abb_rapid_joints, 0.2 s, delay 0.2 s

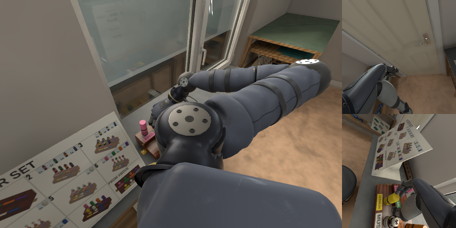R joints 86 141 -108 128 112 -47 -58, 193 -462 127, 0 0 -100, 87 49 0, 33, tips 15 23 124, 24 70 125, 6 71 126, -10 41 62, -21 40 56. L joints 104 67 -53 113 88 -108 43, 440 320 475, 0 0 -100, -100 0 0, 96, tips 15 12 123, 21 -106 124, 4 -106 125, -13 -107 122, -28 -104 102. Torso joints 710. Base. Head -77 46. Camera 68 -78 622, 16 -68 -72, -97 -22 0
T_ROB_R: MoveAbsJ [85.6,140.9,-107.9,128.0,112.4,-47.1,-58.4], vmax, fine, tool0;
T_ROB_R: g_MoveTo 32.7;
T_ROB_R: Set_thumb [15.0,22.9,124.1];
T_ROB_R: Set_index [24.2,70.4,125.3];
T_ROB_R: Set_middle [5.7,71.0,125.6];
T_ROB_R: Set_ring [-9.7,40.8,61.9];
T_ROB_R: Set_little [-21.5,39.7,55.8];
T_ROB_L: MoveAbsJ [104.1,66.7,-53.3,112.8,87.7,-107.7,42.9], vmax, fine, tool0;
T_ROB_L: g_MoveTo 96.0;
T_ROB_L: Set_thumb [15.1,12.0,123.1];
T_ROB_L: Set_index [21.1,-105.7,124.2];
T_ROB_L: Set_middle [4.0,-106.2,125.3];
T_ROB_L: Set_ring [-12.5,-106.9,121.5];
T_ROB_L: Set_little [-28.1,-104.4,102.2];
Set_torso [710.0];
Set_base [0.0,0.0,0.0];
Set_head [-77.1,46.1];

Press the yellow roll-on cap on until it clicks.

T_ROB_R: MoveAbsJ [87.0,139.6,-113.1,124.9,112.1,-45.0,-61.9], vmax, fine, tool0;
T_ROB_R: Set_thumb [15.3,23.0,124.2];
T_ROB_R: Set_index [24.2,70.6,125.3];
T_ROB_R: Set_middle [6.7,71.0,125.6];
T_ROB_R: Set_ring [-9.7,40.4,65.2];
T_ROB_R: Set_little [-21.6,39.9,58.0];
T_ROB_L: MoveAbsJ [104.4,65.7,-53.6,112.7,87.4,-108.1,43.5], vmax, fine, tool0;
Set_head [-77.0,46.1];
